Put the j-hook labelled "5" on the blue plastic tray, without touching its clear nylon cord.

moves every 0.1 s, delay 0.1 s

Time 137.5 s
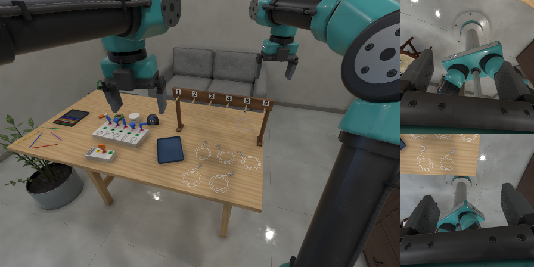C539 R564565405500600501600500494094 L467557343500600501600500495094

hold
R499503501502500501500
R498508502505499502500
R496514504509499503500
R495518506512499504500
R493521508515499506500
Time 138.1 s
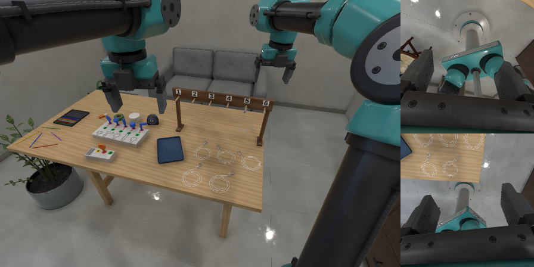C539 R562571407495599515600506496094 L467557343500600501600500495094

R492524509517499507500
R492525509518499508500
R493526510518499509496
R493526510517499509500
R492526510517500509491
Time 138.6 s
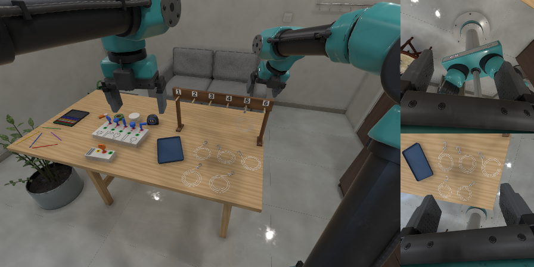C539 R558585413480587545598521502086 L467557343500600501600500495094

R492525510517500509500
R493524511517501509491
R494524511518502508500
R494525512518504507491
R497520510514504504500
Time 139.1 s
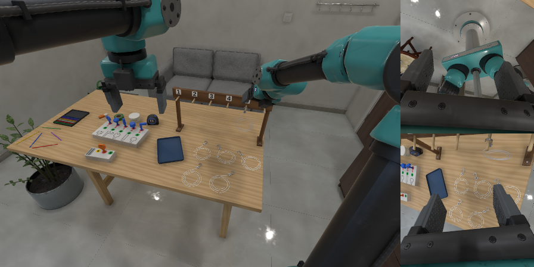C539 R554599419471565571594533507064 L467557343500600501600500495094

R498513506509503502500
R498507503506502501500
R500506503505502501500
R500506503504502500500
R499507504504503500500
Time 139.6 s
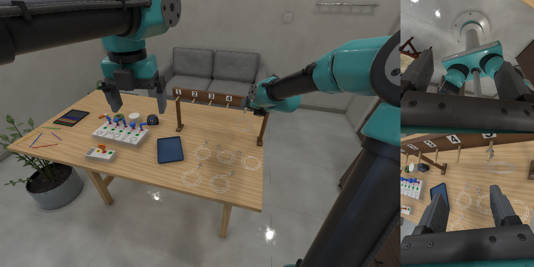C539 R554602421473557578594534508064 L467557343500600501600500495094

R499507504504503500500
R499507504504503500492
R498512507508505499500
R498519512512509497486
R499522514514511496500
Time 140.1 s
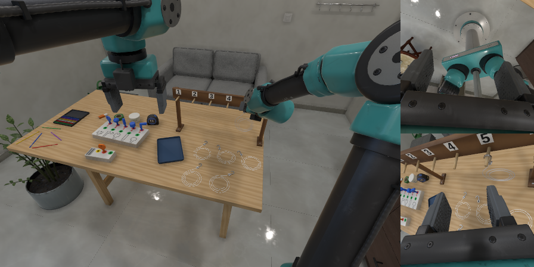C539 R553610426484544588595531502046 L467557343500600501600500495094

R500522515514512494491
R500520515513512493500
R501519516512513493496
R502516517513513493500
R503514518513512493500
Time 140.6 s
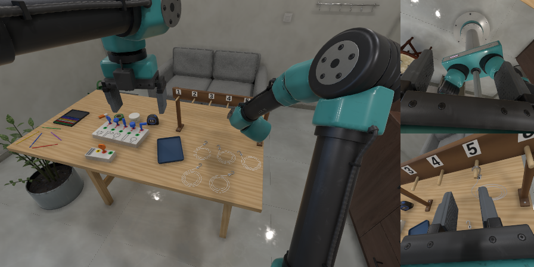C539 R553619434507524597597521487034 L467557343500600501600500495094

R504511516512511494500
R504507515511509495500
R503504512510508496500
R503503510508506497500
R502501507506504498500
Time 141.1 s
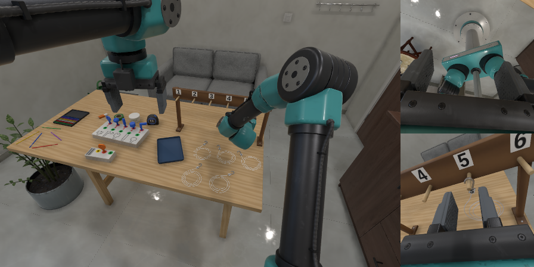C539 R555623441524504597596516475034 L467557343500600501600500495094

R502500505504503499500
hold
hold
hold
R501501505
